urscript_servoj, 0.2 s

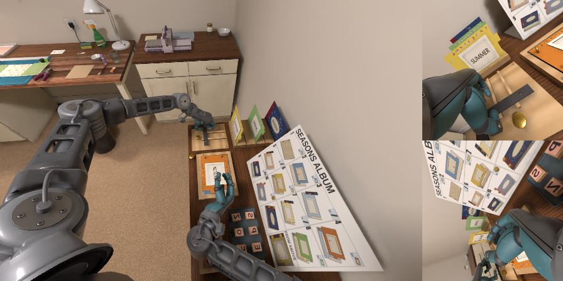R joints 56 2 -110 104 -26 -84 -128, 401 201 124, 61 76 23, 66 -33 -67, 21, tips 14 29 124, 24 64 125, 6 65 125, -10 40 66. L joints 52 71 -72 76 112 -42 -50, 555 479 13, -1 0 -100, -80 60 1, 19, tips 17 -23 106, 17 -71 108, 6 -44 74, -10 -40 66. Torso joints 436. Base. Head 48 55. Camera 209 54 686, 39 43 -82, 74 -67 0
servoj([0.9796, 0.0436, -1.9174, 1.8104, -0.4608, -1.4691, -2.2306]) # right
rq_move(200) # right
set_thumb([0.014, 0.029, 0.124]) # right
set_index([0.024, 0.064, 0.125]) # right
set_middle([0.006, 0.065, 0.125]) # right
set_ring([-0.010, 0.040, 0.066]) # right
servoj([0.9162, 1.2409, -1.2569, 1.3227, 1.9560, -0.7319, -0.8724]) # left
rq_move(204) # left
set_thumb([0.017, -0.023, 0.106]) # left
set_index([0.017, -0.071, 0.108]) # left
set_middle([0.006, -0.044, 0.074]) # left
set_ring([-0.010, -0.040, 0.066]) # left
set_torso([0.436])
set_base([0.000, 0.000, 0.0000])
set_head([0.8316, 0.9531])

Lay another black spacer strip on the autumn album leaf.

set_thumb([0.015, 0.029, 0.124]) # right
servoj([0.8884, 1.2176, -1.2542, 1.2929, 1.9687, -0.7108, -0.9030]) # left
rq_move(205) # left
set_thumb([0.017, -0.023, 0.107]) # left
set_base([0.000, 0.000, 0.0003])
